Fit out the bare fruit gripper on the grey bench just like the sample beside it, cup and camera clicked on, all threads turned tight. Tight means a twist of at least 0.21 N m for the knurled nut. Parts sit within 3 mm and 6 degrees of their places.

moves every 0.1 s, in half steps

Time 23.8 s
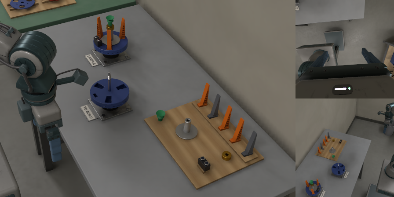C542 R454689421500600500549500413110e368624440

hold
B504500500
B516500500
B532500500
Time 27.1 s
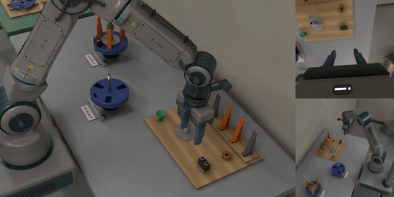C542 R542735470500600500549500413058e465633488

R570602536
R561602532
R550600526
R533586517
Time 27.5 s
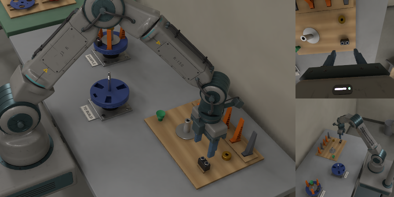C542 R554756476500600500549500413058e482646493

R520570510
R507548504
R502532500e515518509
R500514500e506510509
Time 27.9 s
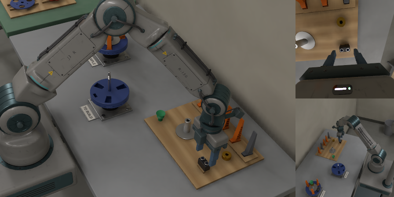C542 R556765477500600500549500413058e488652494

Re503504505
R500500500
hold
hold
hold
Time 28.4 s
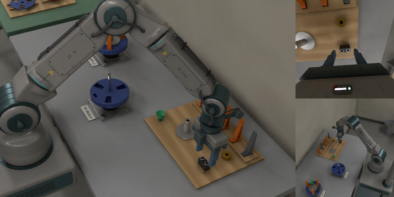C542 R556765477500600500549500413058e488652495

hold
R498508500
R498520500
R500532498
R502536498
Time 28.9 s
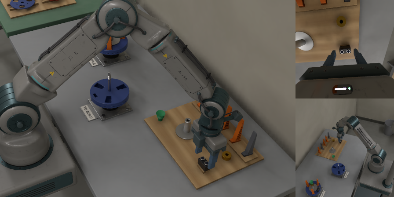C542 R555769477500600500549500413058e490654494

R500532500
R500526502
R500516500
R500508500
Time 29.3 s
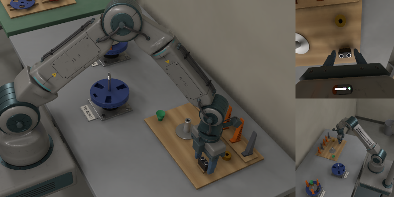C542 R556774477500600500549500413058e492657494

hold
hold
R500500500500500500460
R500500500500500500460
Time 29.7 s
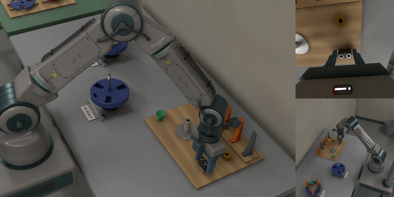C542 R556775477500600500549500413039e492657494

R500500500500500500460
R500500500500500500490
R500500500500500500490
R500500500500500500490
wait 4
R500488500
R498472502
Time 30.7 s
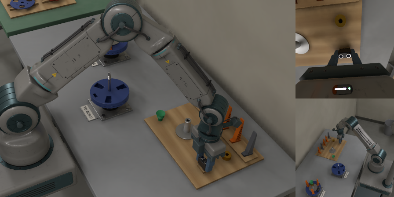C542 R556773477500600500549500413039e492656494

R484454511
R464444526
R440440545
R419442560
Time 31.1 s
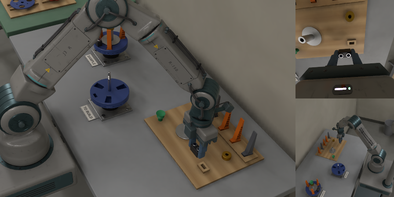C542 R547762483501600500549500413040e483648496

R405450569
R400460572
R400466574
R400470574500500502500
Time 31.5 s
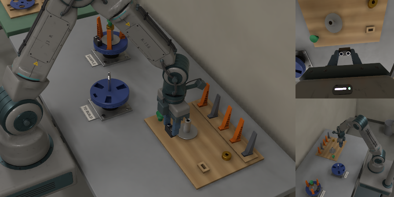C542 R527754498501600500549500413039e465636499

R398472574
R398476574
R397478576e420472494
R397482576
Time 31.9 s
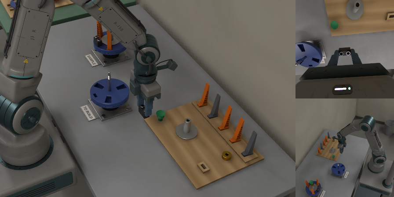C542 R506749513501600500549500413039e447628499

R397484576
R397488576
R397490576
R399496576
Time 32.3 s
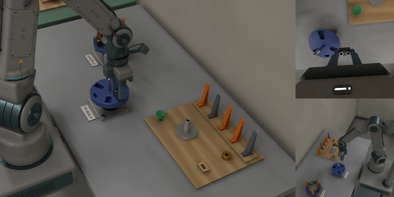C542 R485747528501600500549499413039e435625494

R403502571
R412512564
R433526548
R459538533
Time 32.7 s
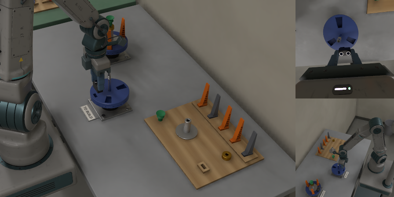C542 R468750539501600500549499413039e430624496

R481536515
R495526505
R500514498
hold
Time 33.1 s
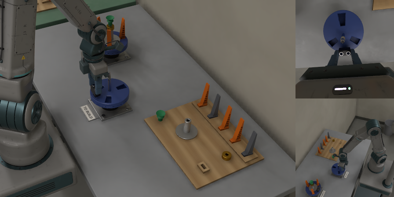C542 R467755540500600500549500413039e431626501

R500500500
hold
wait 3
R498500500500502500500
R498504500
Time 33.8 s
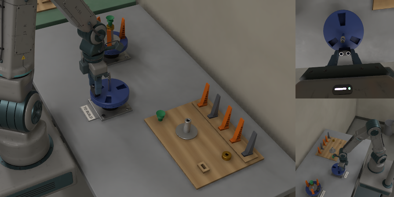C542 R467755540500600500548500412039e431626501

R500506500
R500508498
R500508500
R500510500
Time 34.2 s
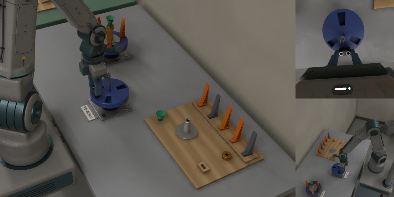C542 R467757540500600500548500412039e431626503

R500510500
R500506500
R500508500
R500512500
R500514500
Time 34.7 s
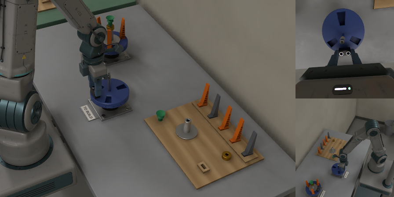C542 R467757540500600500548500412039e432627503

R500518500
R502518502
R502520502
hold
hold
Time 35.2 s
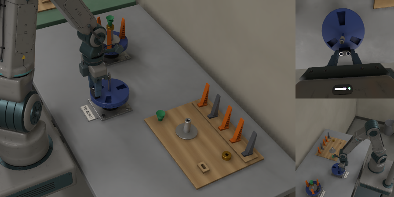C542 R467758540500600500548500412039e432627504

R502508502
R502498500
R502496500
hold
hold
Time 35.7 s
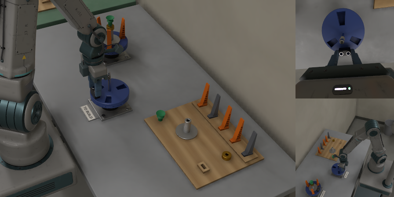C542 R467758540500600500548500412039e432627503

R502496500500500500513
hold
R500496500
hold
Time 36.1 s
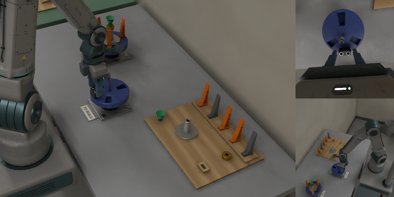C542 R467757540500600500548500412052e432626503

R500494500
R500482500
R504462501
R510440500
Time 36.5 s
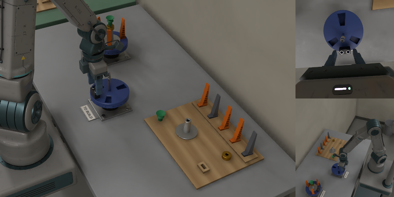C542 R467753540500600500548500412052e431625499

R528424501
R553414502
R578418507500500500484
R598434509
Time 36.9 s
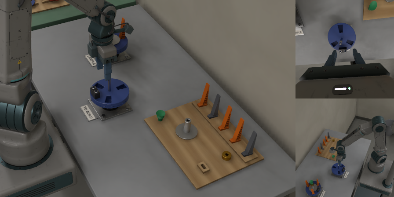C542 R477737541500600501548500412050e430623490

R612454510
R620472509e536520564
R623484508
R622494510
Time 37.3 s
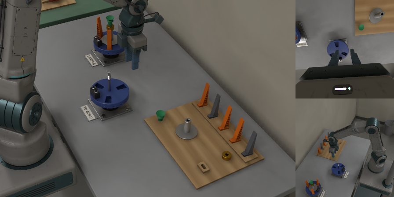C542 R500730543500600500548500412036e437627501

R622502510
R622510510
R622516510
R622522510
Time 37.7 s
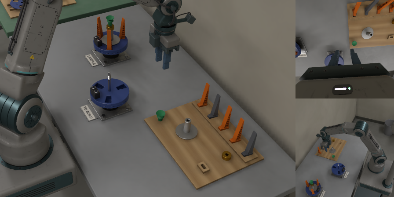C542 R525731546500600500548500412036e452636514

R620528509
R618534509
R613540508500498498500
R604546508
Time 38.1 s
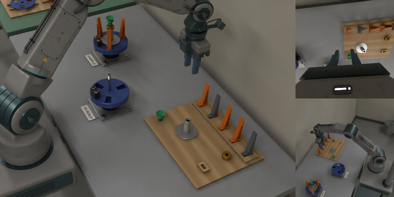C542 R549738548500600500549500413036e470650521

R584550506
R558552505
R532544504
R514532503
